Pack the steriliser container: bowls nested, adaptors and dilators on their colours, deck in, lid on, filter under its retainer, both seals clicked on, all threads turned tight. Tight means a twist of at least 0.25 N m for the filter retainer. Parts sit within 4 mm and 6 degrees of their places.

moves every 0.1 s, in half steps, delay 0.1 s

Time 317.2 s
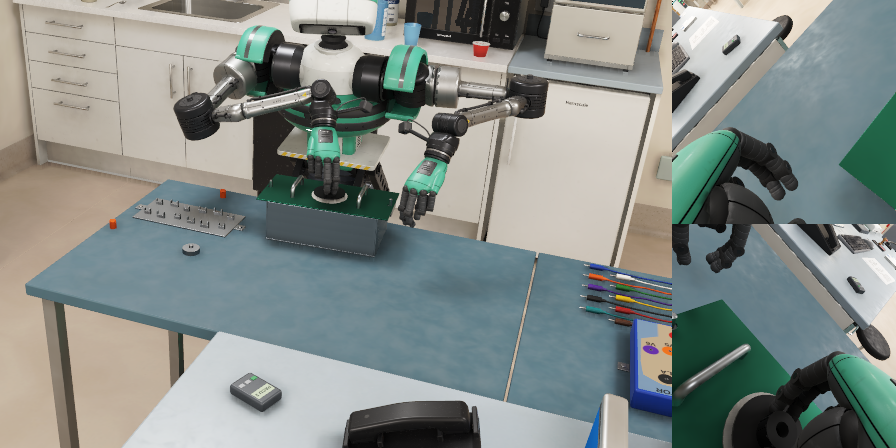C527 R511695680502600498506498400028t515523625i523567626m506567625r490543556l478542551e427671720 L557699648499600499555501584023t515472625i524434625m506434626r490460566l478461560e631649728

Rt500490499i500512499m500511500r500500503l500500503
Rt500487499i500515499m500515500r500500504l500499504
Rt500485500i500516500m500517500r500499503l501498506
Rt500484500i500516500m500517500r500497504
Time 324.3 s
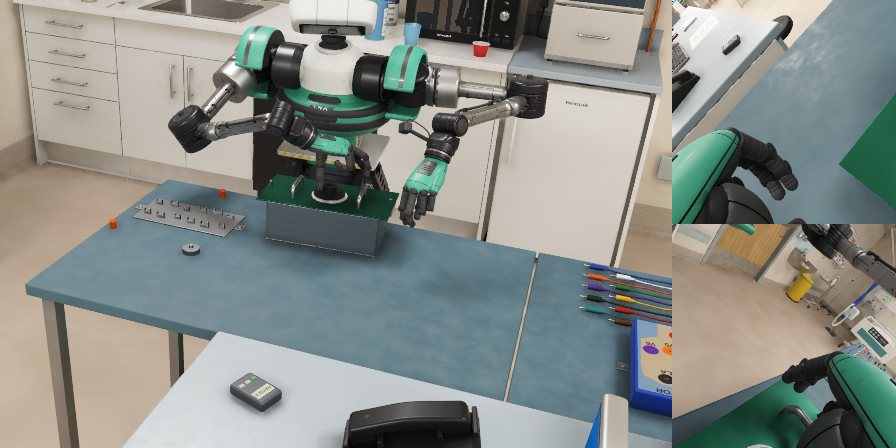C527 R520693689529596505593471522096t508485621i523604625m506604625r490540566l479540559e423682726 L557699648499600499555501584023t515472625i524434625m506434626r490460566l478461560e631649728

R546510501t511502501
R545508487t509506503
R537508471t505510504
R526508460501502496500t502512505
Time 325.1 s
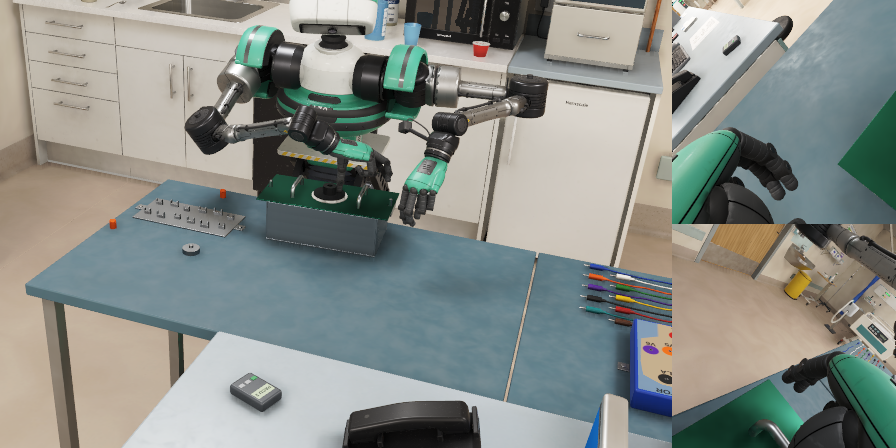C527 R530693680528596506593471521096t528493625i523604625m506604625r490540566l479540559e434680720 L557698649499600499555501584023t515472625i524434625m506434626r490460566l478461560e632649728

R453514479t486499500
R450512496t486492498
R453512515t490489497
R461512530t494486496
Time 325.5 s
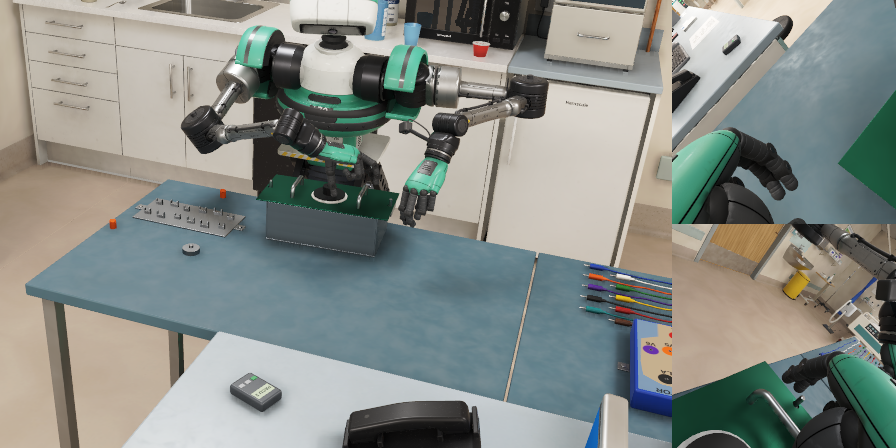C527 R521693677529595505593470521087t513502626i523604625m506604625r490540566l479540559e429681723 L557699648499600499555501584023t515472625i524434625m506434626r490460566l478461560e632649728

R475512541t499484495
R491512547t504484496
R507512546t508486496
R522510540t511490498
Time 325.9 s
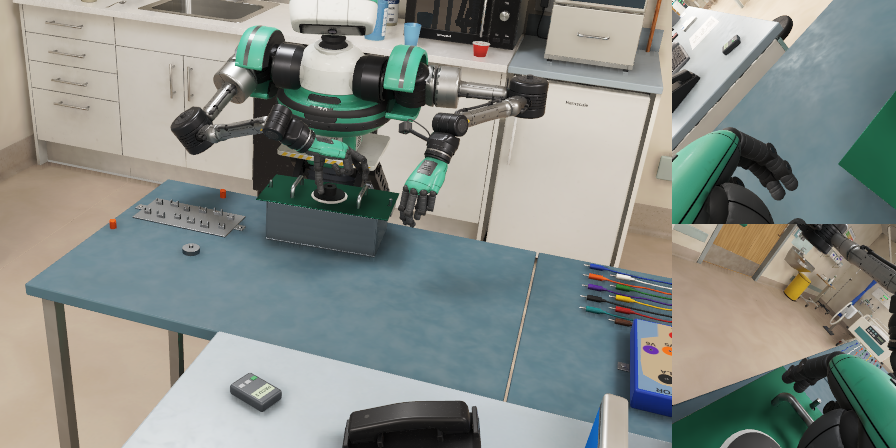C527 R517693686529595505593470521096t504491622i523604625m506604625r490540566l479540559e423684727 L557698648499600499555501584023t515472625i524434625m506434626r490460566l478461560e631649728

R536510530t513494499
R544510517t514500501
R547510499t513505503
R545510483t511509504
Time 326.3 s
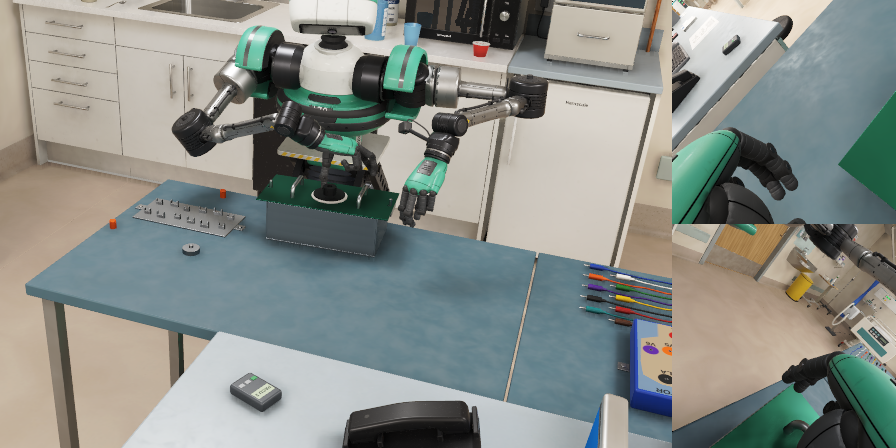C527 R525693690529596505593471522096t514482620i523604625m506604625r490540566l479540559e428684725 L557698648500600499555501584023t515472625i524434625m506434626r490460566l478461560e631649728

R535510469t506512504
R523510459t502515505
R505512452t497515504
R491512452t495512503
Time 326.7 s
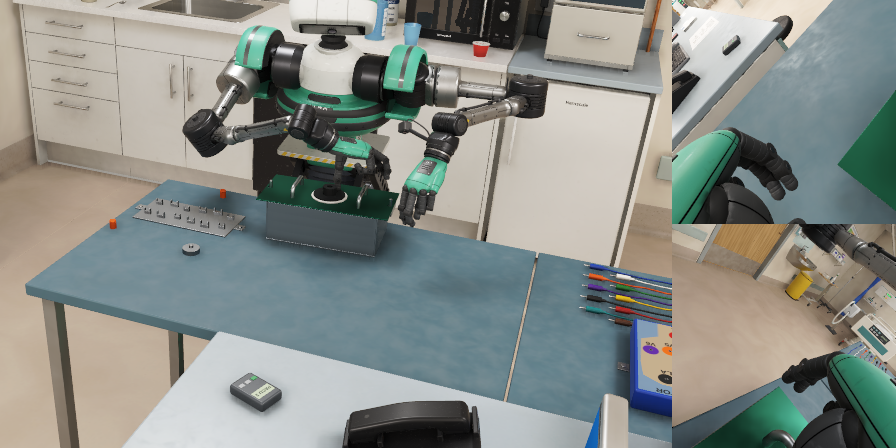C527 R531693684528596506593471521096t525489623i523604625m506604625r490540566l479540559e434682721 L557698649500600499555501584023t515472625i524434625m506434626r490460566l478461560e631649728

R476512460t493508502
R464512470t491503500
R454512485t490499499
R452510499t491494498
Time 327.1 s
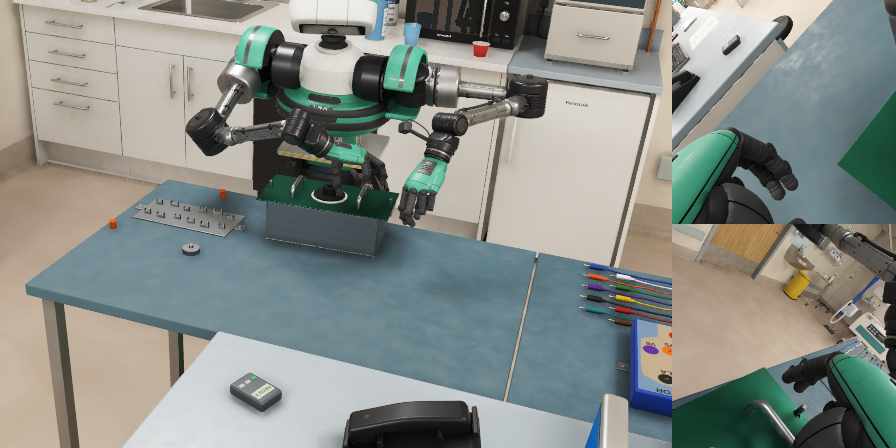C527 R525693677529596506593470521086t520503626i523604625m506604625r490540566l479540559e433681722 L557698649499600499555501584023t515472625i524434625m506434626r490460566l478461560e632649728

R455510517t493490497
R463510531t497490498
R474510536t502490499
R487510534t508491500
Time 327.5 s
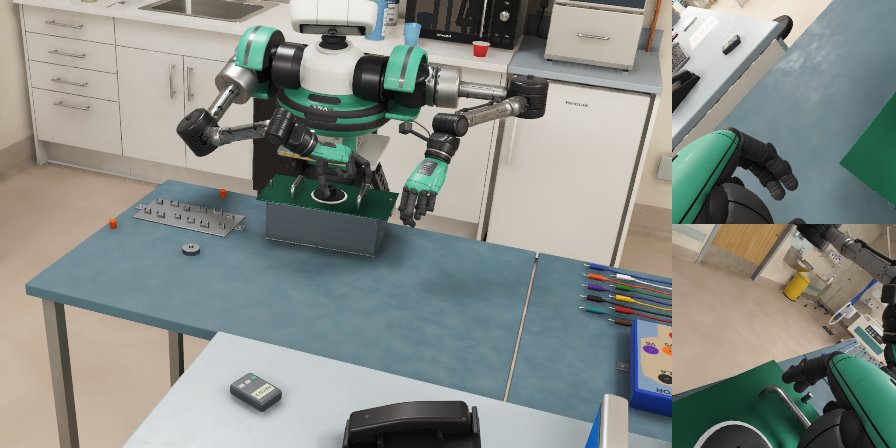C527 R517694681530595505593470521087t506502624i523604625m506604625r490540566l479540559e426684726 L557699648499600499555501584023t515472625i524434625m506434626r490460566l478461560e632649728

R494510523t512493500
Rt516494500
Rt520495501
Rt522495501
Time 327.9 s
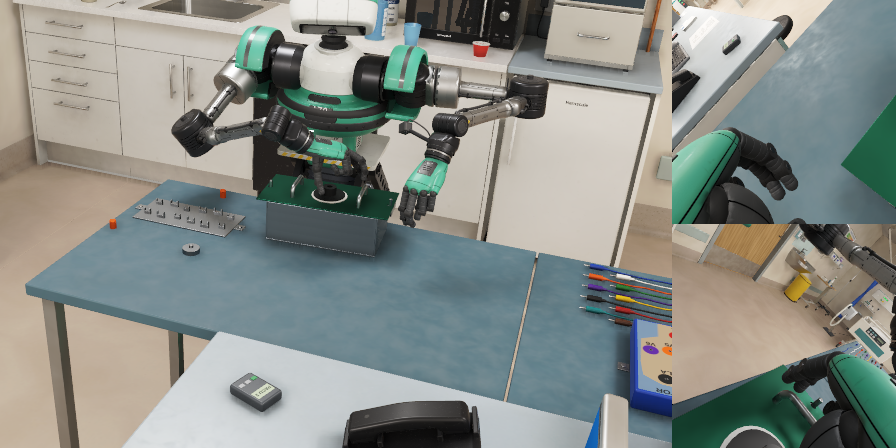C527 R516694684530595505593470522091t503498622i523604625m506604625r490540566l479540559e425685727 L557699648499600499555501584023t515472625i524434625m506434626r490460566l478461560e631649728

Rt524495501
Rt525495500
Rt519500503i500496501m500498500
R497506508t512501502i500490501m500492500
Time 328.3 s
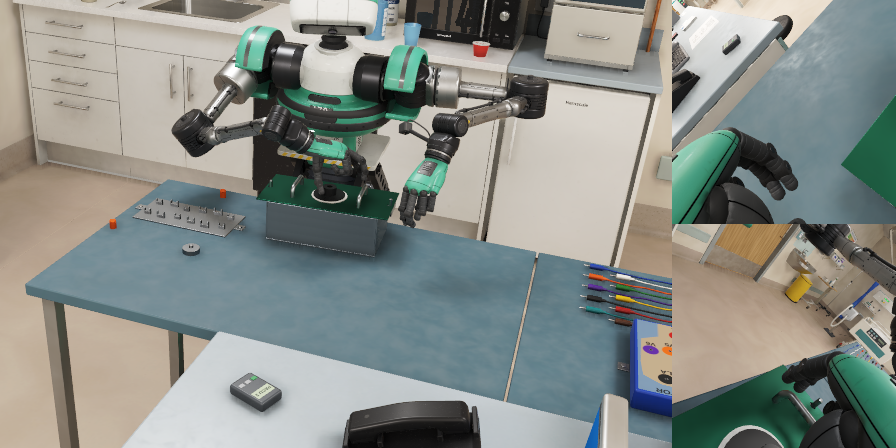C527 R517694683530595504593470523091t506498623i523604625m506604625r490540566l479540559e425685727 L557699648499600499555501584023t515472625i524434625m506434626r490460566l478461560e632649728

R496502510t510499501i500486501m500488500
R495500505503502505500t509496500i500489500m501488500
R494500499500502510500t505497500i500490500m501488500
R493500495500502514500i500490500m500488500
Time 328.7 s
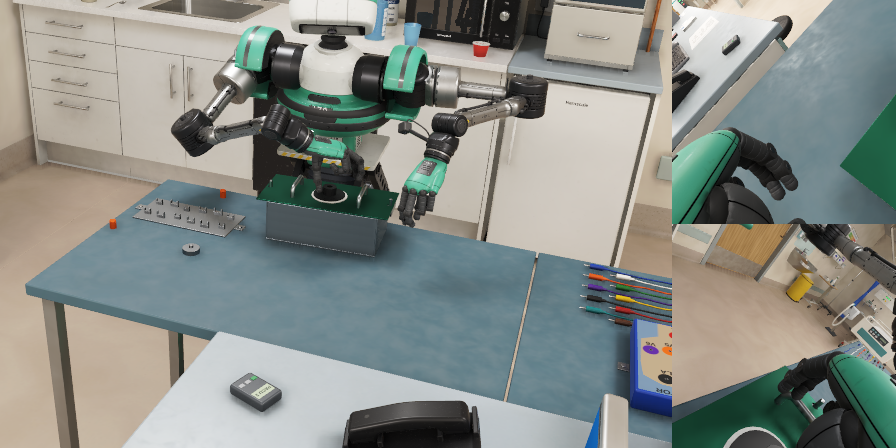C527 R515693684527596505594473522079t514495625i523589626m506590625r490540566l479540559e425683726 L557698649500600499555501584023t515472625i524434625m506434626r490460566l478461560e631649728

R491502495498502516500t500501500i501500500m500497500
R491502495498500516500t500509501i500501500m499500500r500500499
R490502496498500516500t500501500i500499500m500498500r500501500
R490504496498500516500t500504500m500495500
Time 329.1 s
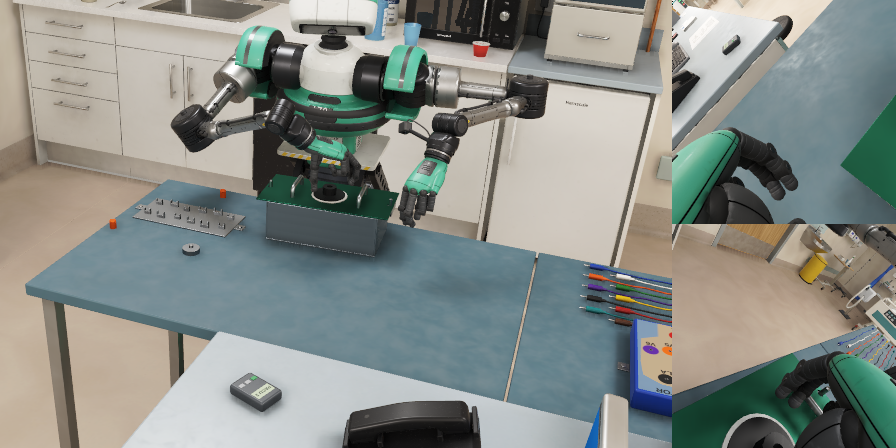C527 R513694683516599504596484522071t515499625i524585626m506584625r490540566l479540559e425679724 L557698648499600499555501584023t515472625i524434625m506434626r490460566l478461560e631649728

R491506495497500518500t500508499i500496499m500495500
R491510495497500518500t500510500i500496500m500497500
R491512495498500516500t500510500i500496500m500498500
R492508497498500510500i500499500m500499500
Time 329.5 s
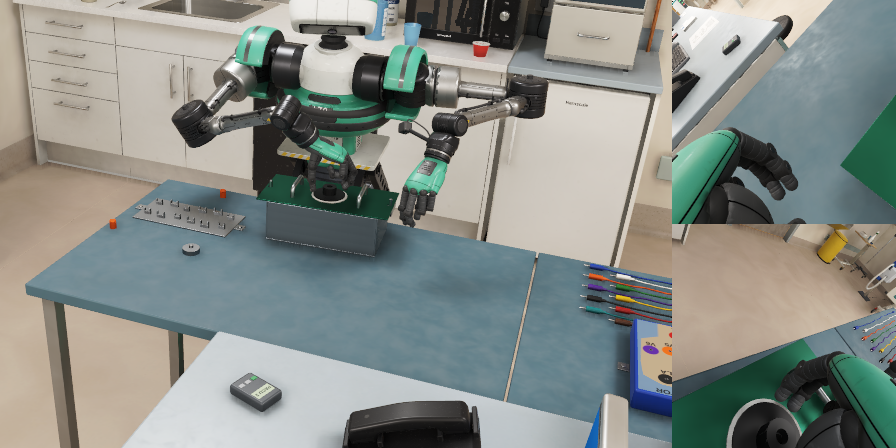C527 R511696682503600502597497522057t515507625i524580626m506579625r490541566l479540559e426676722 L557699648499600499555501584023t515472625i524434625m506434626r490460566l478461560e631649728

Rt500507499i500496499m500496499r500500499l500500499
Rt500499500i500499500m501500500r500499500l500499500
Rt500503500m500501500
Rt500506500i500497500m500497500r500500499
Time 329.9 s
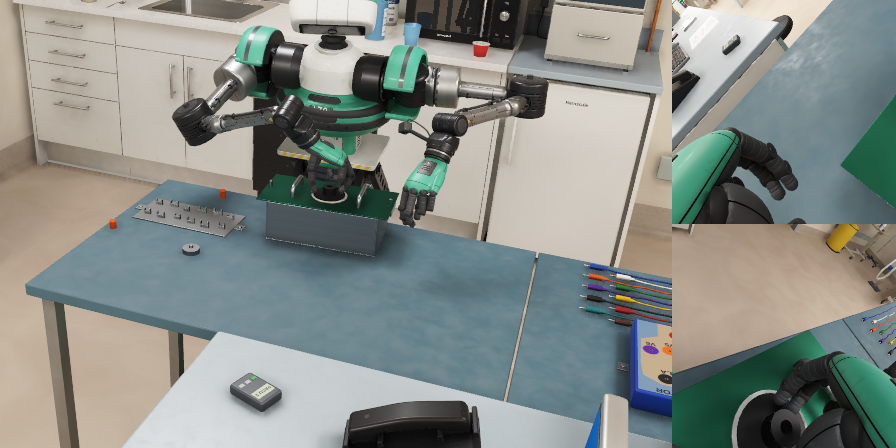C527 R510697681500600501598500522050t515512625i524577625m507577625r490540566l479539559e426675722 L557699648499600499555501584023t515472625i524434625m506434626r490460566l478461560e631649728

R502498498498500500500t500505500i500495500m500495500r500501500
R505496497496500501500t500505500i500495500
Rt500505500i500495500m500495500r500500501
R502498500498500500500t500505500i500495500m500495500
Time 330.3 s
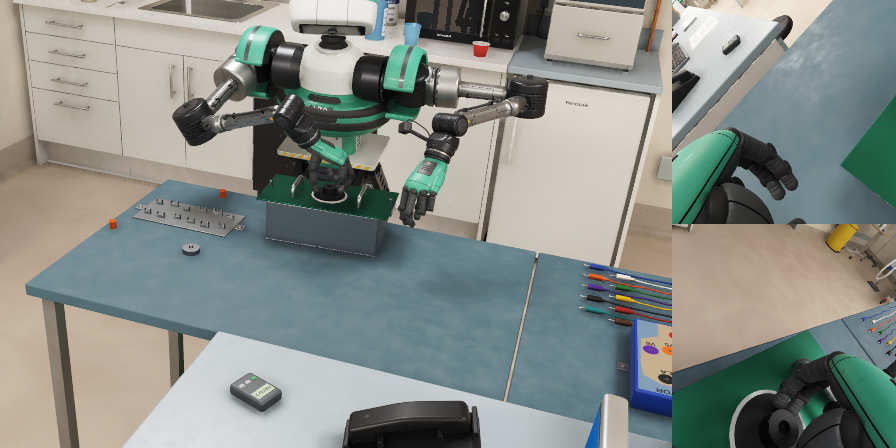C527 R510696681500600500598500522039t515518625i524572625m507573625r490541566l479539560e427675721 L557699648499600499555501584023t515472625i524434625m506434626r490460566l478461560e631649728

R500498500t500505500i500495500m500495500
Rt500505500i500495500m500495500
Rt500505500i500495500m500495500
Rt500505500i500499500m500501500
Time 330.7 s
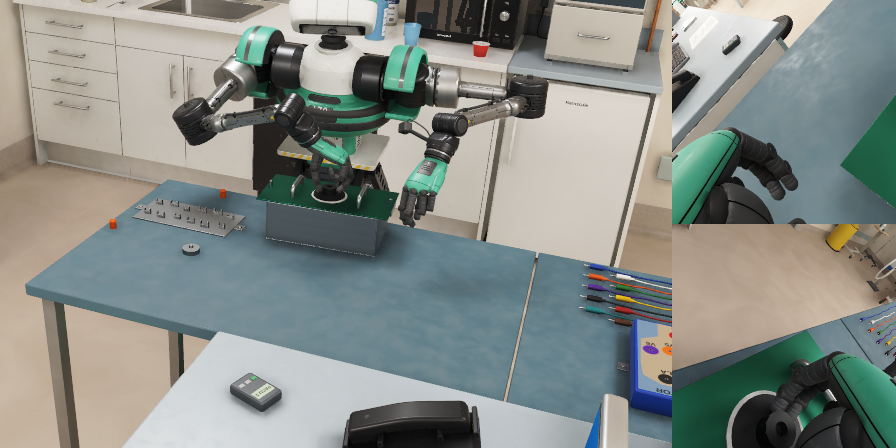C527 R511696681500600499598500522028t515524625i524567626m507568626r490540566l479539560e426675722 L557699648499600499555501584023t515472625i524434625m506434626r490460566l478461560e631649728

Rt500505499i500497499m500497499
Rt501516496i499492498m499492497r500500497l500501498
Rt502525492i498486496m499486495l501500497
Rt502527490i498485495m499485494r500500497l501501497
Rt502528490i498484495m500485494r500500497l501501497
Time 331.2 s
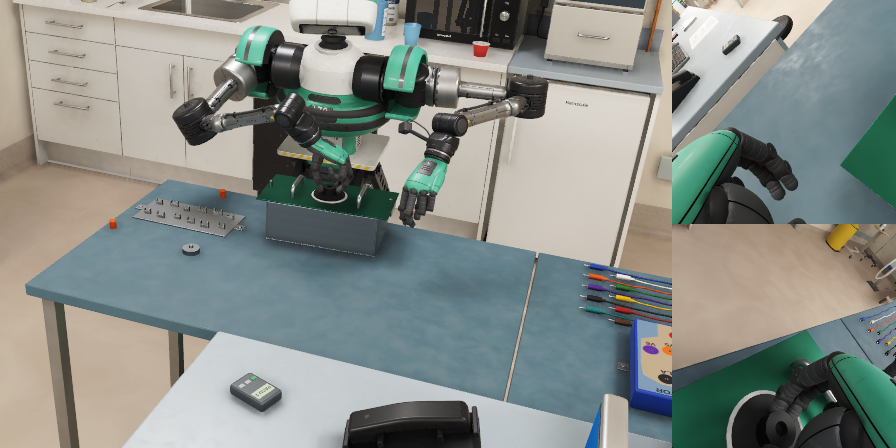C527 R511696681500600499598500522023t515527624i524565626m506566625r490540564l479539557e426675722 L557699648499600499555501584023t515472625i524434625m506434626r490460566l478461560e631649728

Rr500500497
Rr500500497l500500498
Rr500500497l500500498
hold
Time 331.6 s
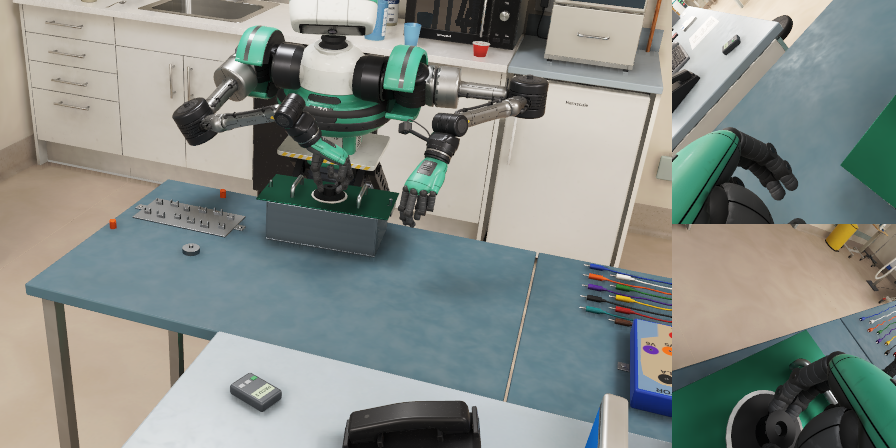C527 R511696681500600499598500522023t516527624i525565625m507566625r490540560l479540554e426675722 L557699648499600499555501584023t515472625i524434625m506434626r490460566l478461560e631649728

Rr500501497l500501498
hold
hold
R500500502500508500500r499501499l500501499
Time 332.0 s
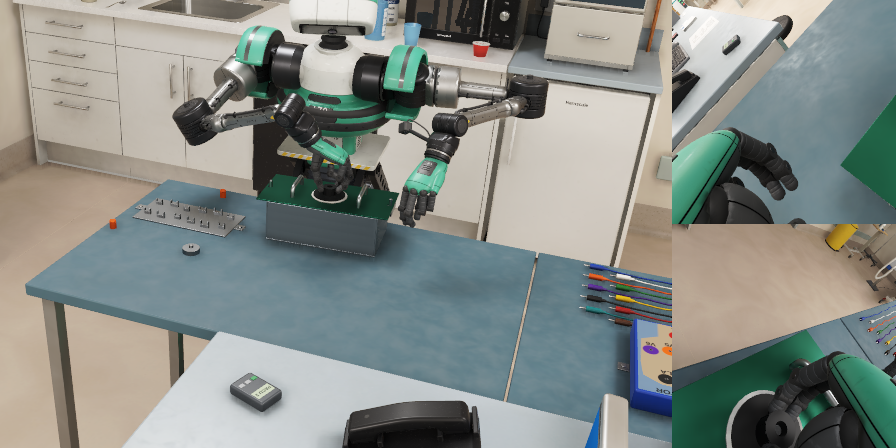C527 R511696681500600499598500522023t516527624i525565625m507566625r490541557l479541552e426675722 L557699648499600499555501584023t515472625i524434625m506434626r490460566l478461560e631649728

R500500502500518500500
R500500500500522500500
R500500500500524500500t504528490r500502499
R500500500500524500500
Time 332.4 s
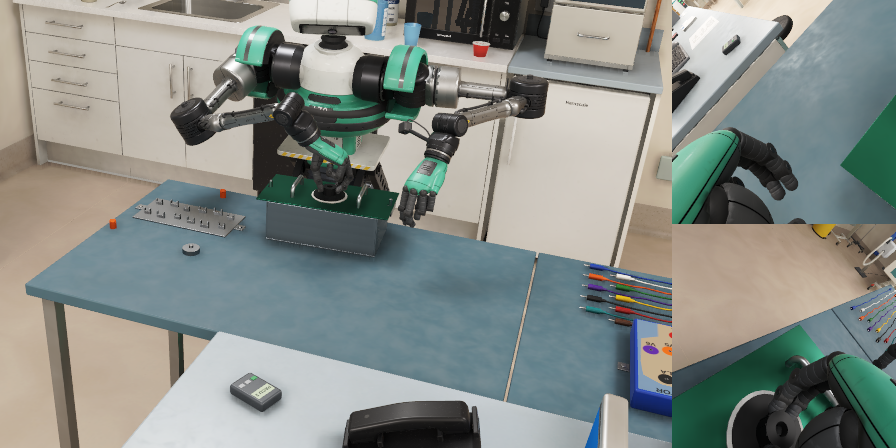C527 R511696681500600499600500509023t513527624i525564625m507566625r490542556l478542551e424676723 L557698648499600499555501584023t515472625i524434625m506434626r490460566l478461560e631649728

R500500500500524500500e483494507
R500500500500524500500
R498500500500524500500t509528490m499484494
R498500500500524500500t511528490
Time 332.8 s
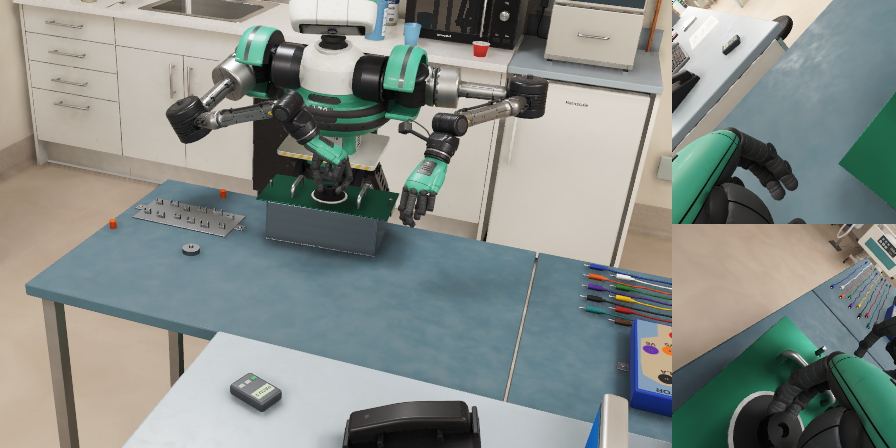C527 R511696681500600499600500492022t509528624i525563625m507567625r490543556l478542551e421675725 L557698648499600499555501584023t515472625i524434625m506434626r490460566l478461560e631649728

R498500500500522500500
R498500498500518500500t514528490i496487495m498483493
R498500498500512500500
R498500498500510500500t516529489
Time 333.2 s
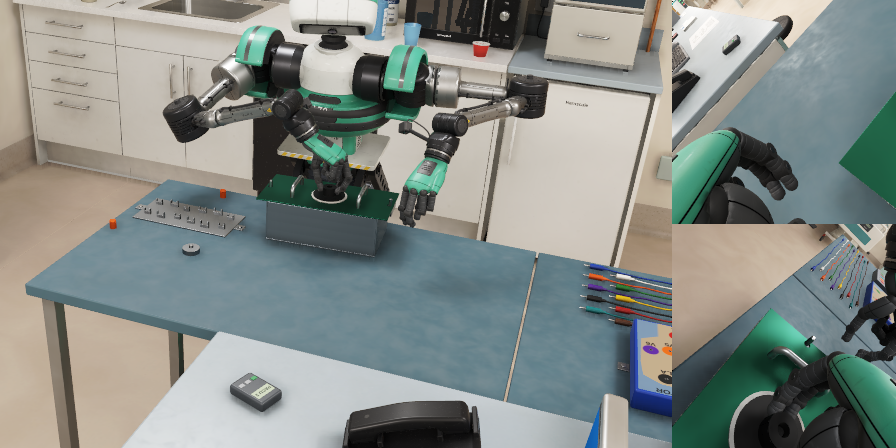C527 R511696681500600499598500478022t508528624i525562625m508567626r490543556l478542551e419675726 L557698649499600499555501584023t515472625i524434625m506434626r490460566l478461560e631649728

R500500500500500500500
Rt517529489
hold
Rt518529489
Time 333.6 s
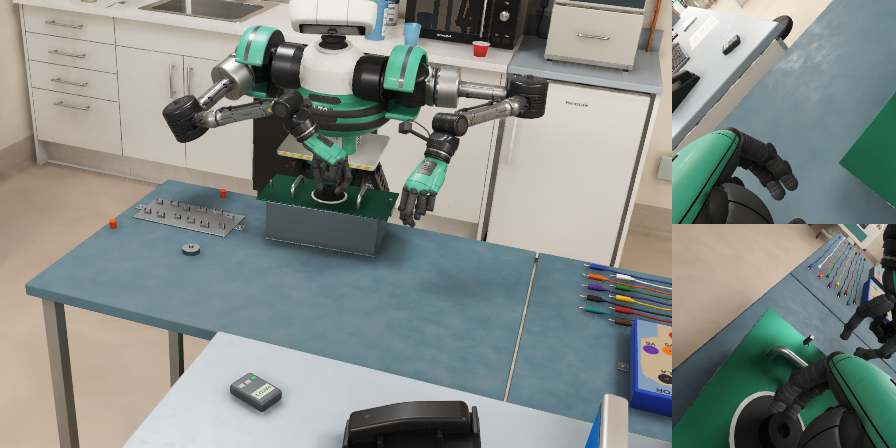C527 R511696681500600499598499479022t509528624i525563625m507567626r490543556l478542551e419675726 L557699648499600499555501584023t515472625i524434625m506434626r490460566l478461560e631649728

hold
Rt516527491i497487496m498484494
Rt507513497i498494498m499493497
Rt499500500i500501500m501500500
Rt499499500m501501500
Rt500499500i500502500m500501500
Rt501499500i500502500m500502500
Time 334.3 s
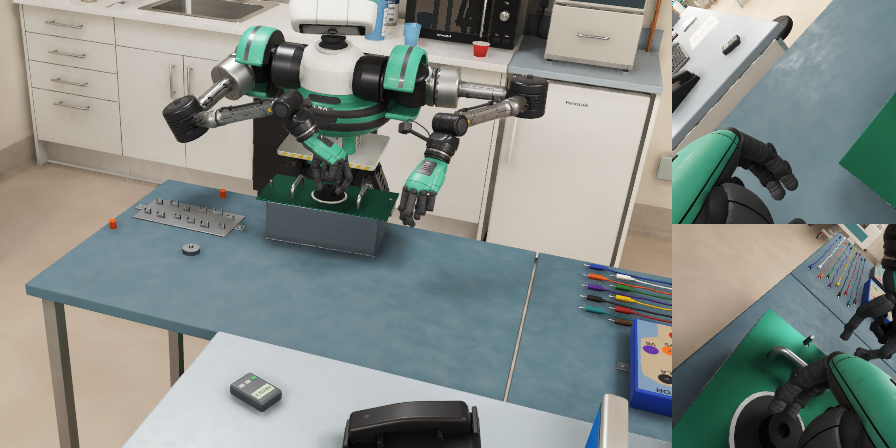C527 R511696681500600499598500478026t509525624i525565625m508569626r490543556l478542551e419675726 L557699648499600499555501584023t515472625i524434625m506434626r490460566l478461560e631649728

Rt501497500i500504500m500504500
Rt503491500i499510500m499508500r500498504l501498502
R500498500t504493500i499510500m499505500r500499503l501497503
Rt504496500i499506500m499502499r500498506l500499504
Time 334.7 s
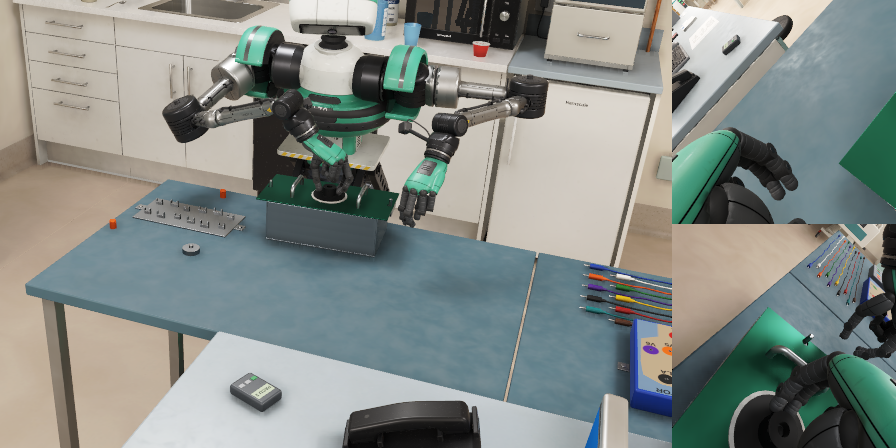C527 R511696681500600499598500478039t511519624i524572625m507575626r490542558l479540552e419675726 L557699648499600499555501584023t515472625i524434625m506434626r490460566l478461560e631649728

Rr500499504l500499503
Rt501501500i500499500r500500504
Rr500500502l500500502
Rr500500502l501500502
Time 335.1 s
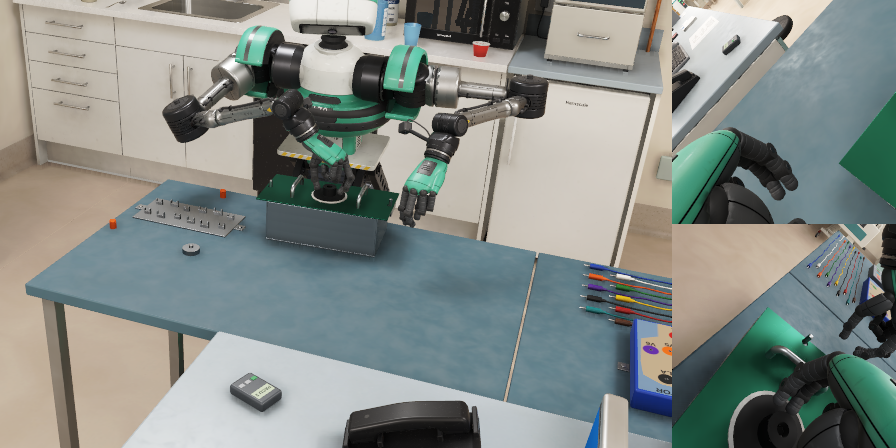C527 R511696681500600499598500478042t514518624i524575625m507575625r490541564l478539557e419675726 L557699648499600499555501584023t515472625i524434625m506434626r490460566l478461560e631649728

Rt501500500r500500502
Rr500500502l501500502
R500498500
R500482500r500499501
R500462500l500500501
R490440500
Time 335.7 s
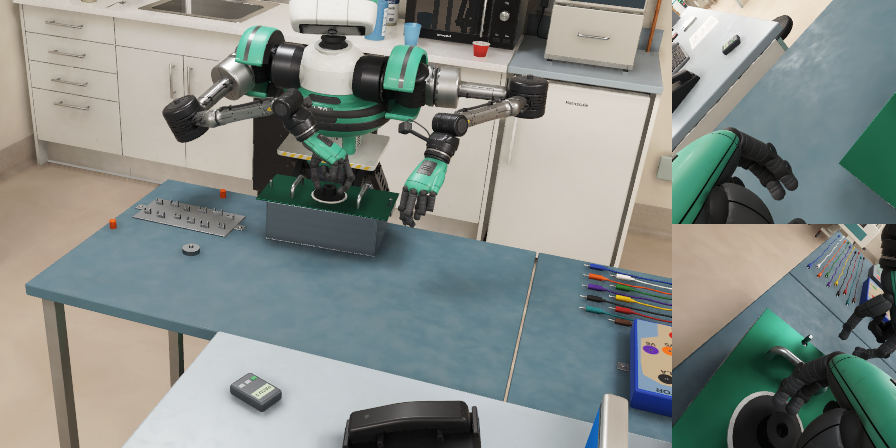C527 R511693681500600499598500478042t515518624i524575625m507575625r490540566l479539559e420673725 L557699648499600499555501584023t515472625i524434625m506434626r490460566l478461560e631649728

R474426500500502500500
R444446497500506500500
R415486497500510500500
R397516496502512500500
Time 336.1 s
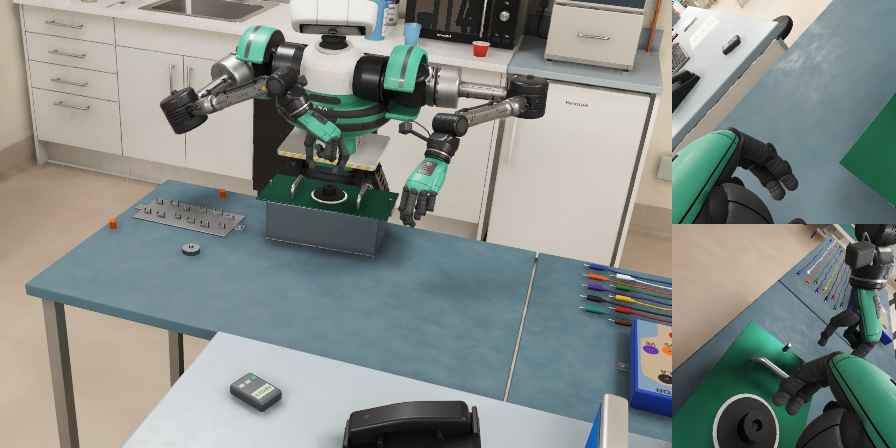C527 R502682681500600499597499475042t515518624i524575625m507575625r490540566l479539560e413670728 L557699648499600499555501584023t515472625i524434625m506434626r490460566l478461560e631649728

R394526494502512500500
R396528494500512500500e442508564
R398530494500512502500
R397530496502512502500
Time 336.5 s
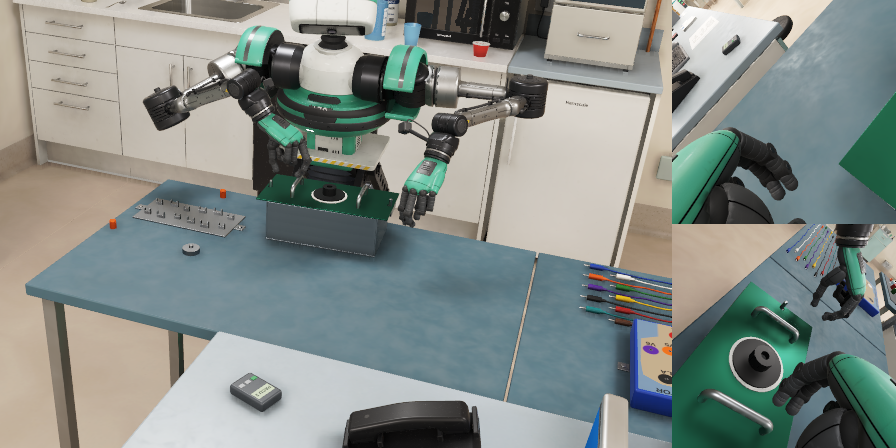C527 R480687679500600499594499466042t515518624i524575625m507575625r490540566l479539560e401672741 L557698648499600499555501584023t515472625i524434625m506434626r490460566l478461560e631649728

R397530496502512500500
R398530494500512500500
R398530494500512500500
R396530494500510502500
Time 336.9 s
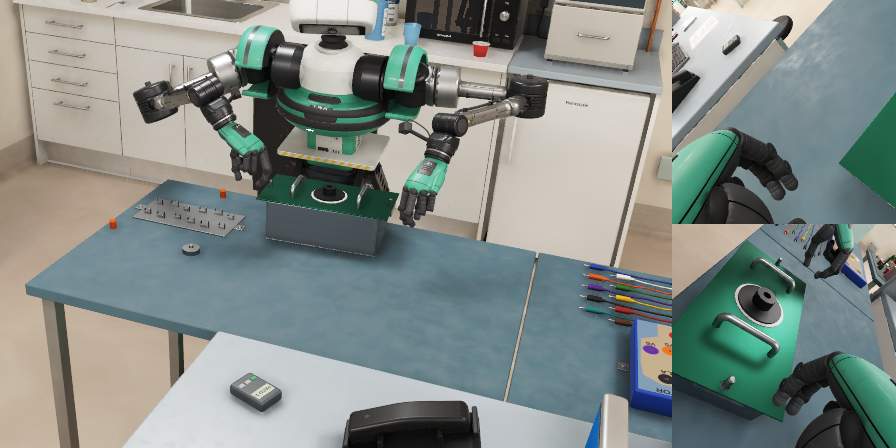C527 R458694678500600499591499458042t515518624i524575625m507575625r490540566l479539560e393674755 L557699648499600499555501584023t515472625i524434625m506434626r490460566l478461560e631649728

R397528496500510502500
R397528496500512500500
R398530494500512500500e484488540
R396530494500512502500
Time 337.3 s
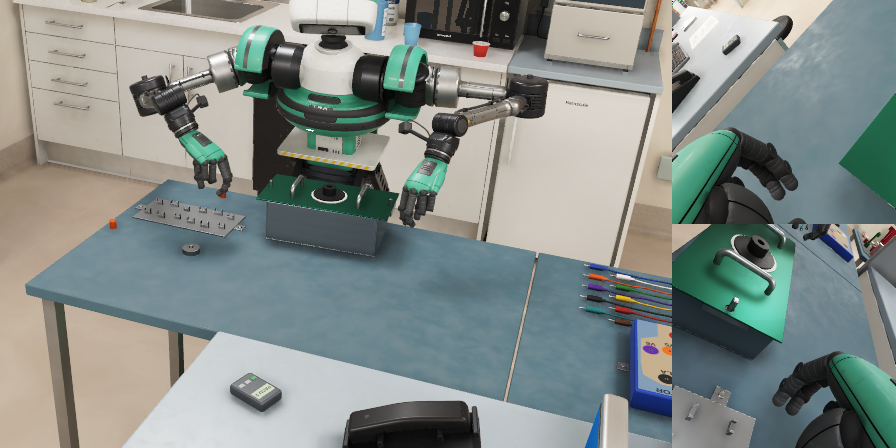C527 R435700677501600499587499450042t515518624i524575625m507575625r490540566l479539560e389672765 L557699648499600499555501584023t515472625i524434625m506434626r490460566l478461560e631649728

R396528494500512502500
R397530496502512500500
R397530496502512500500
R398530494500512502500
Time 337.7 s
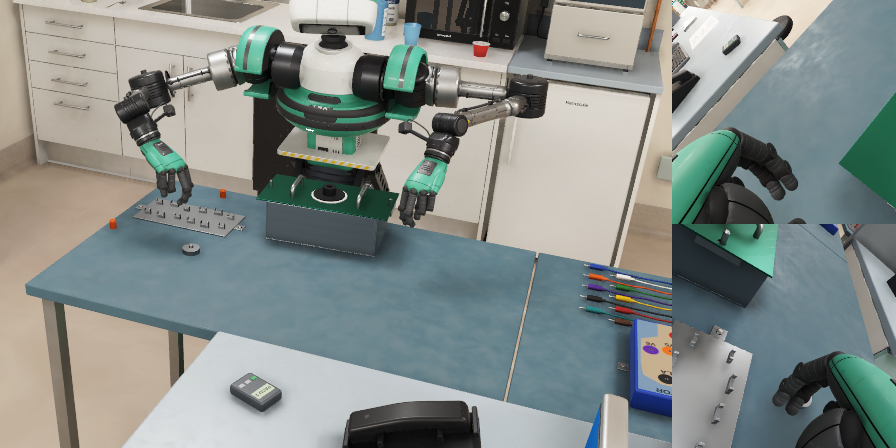C527 R413706676500600500582500443042t515518624i524575625m507575625r490540566l479539560e387672769 L557699648499600499555501584023t515472625i524434625m506434626r490460566l478461560e631649728

R398528494500512502500
R404526495500510502500
R412526496500510502500
R428520497500508502500
